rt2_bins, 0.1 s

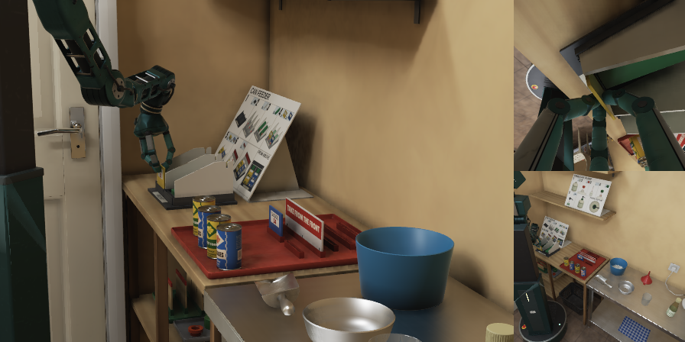R 519 42 80, -12 -32 -94, -7 -94 33, 1, tips 0 -6 151, 11 6 152, -7 4 152. Base. Camera -1314 -1400 587, 83 51 -22, 52 -85 1

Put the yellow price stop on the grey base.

0 128 128 124 128 128 128 255 128 127 128 129 129 129 127 128 129 128 128 128
